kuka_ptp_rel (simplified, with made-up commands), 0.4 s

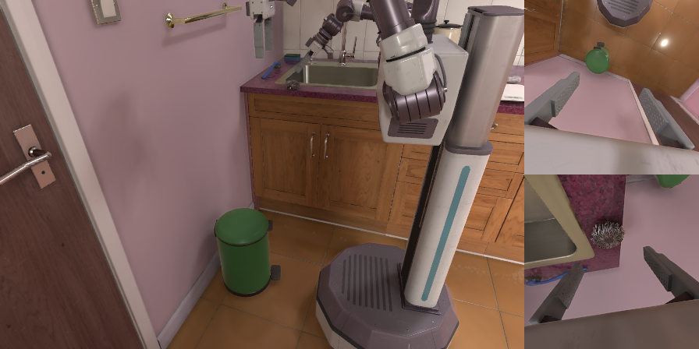R joints 37 106 -29 101 -57 11 99, 453 -586 963, 61 1 -79, -2 100 0, 104. L joints 159 -8 -144 79 -28 78 -171, 473 -7 1151, 0 0 -100, 0 100 0, 104. Torso joints 589. Camera 215 979 1340, 24 -82 -52, -97 -25 -5

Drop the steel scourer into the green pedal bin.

R: PTP_REL {A1 -0.51, A2 0.15, A3 0.74, A4 -0.08, A5 -0.20, A6 0.23, A7 0.12}
L: PTP_REL {A1 0.08, A2 -0.20, A3 -0.35, A4 -0.57, A5 0.29, A6 0.61, A7 -0.02}
SET_torso({t1 -21.5})
